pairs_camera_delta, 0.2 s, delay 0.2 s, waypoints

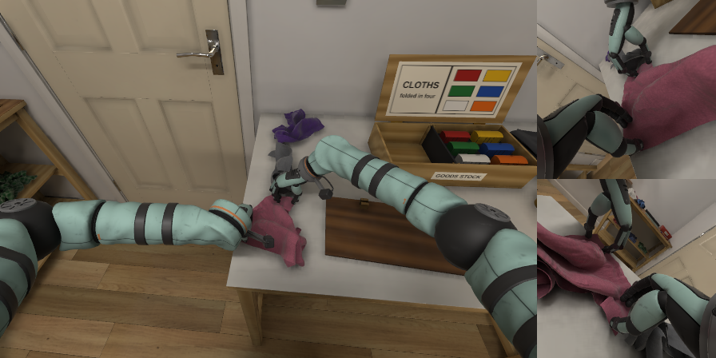R 49 57 694, 1 68 73, -97 -17 18, 28, tips 13 19 104, 18 60 106, 4 60 105. L -55 130 630, 1 68 73, -6 73 -68, 30, tips 13 -18 105, 18 -61 105, 4 -61 105. Base. Head 5 38. Camera 563, -1 -68 -73

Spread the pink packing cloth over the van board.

R: position x=+0 y=+2 z=+2 rotation rx=-0.1 ry=+0.2 rz=+0.3 grip=-1 thumb thumb_x=+0 thumb_y=+1 thumb_z=+0 index index_x=+0 index_y=-2 index_z=+0 middle middle_x=+0 middle_y=-1 middle_z=+0 | L: position x=+0 y=+2 z=+1 rotation rx=+0.1 ry=+0.3 rz=+0.4 grip=-1 thumb thumb_x=+0 thumb_y=-2 thumb_z=+0 index index_x=+0 index_y=+1 index_z=+0 middle middle_x=+0 middle_y=+2 middle_z=+0 | base forward=+0 left=+0 turn_left=+0.0 | head pan=+0.2 tilt=-0.3
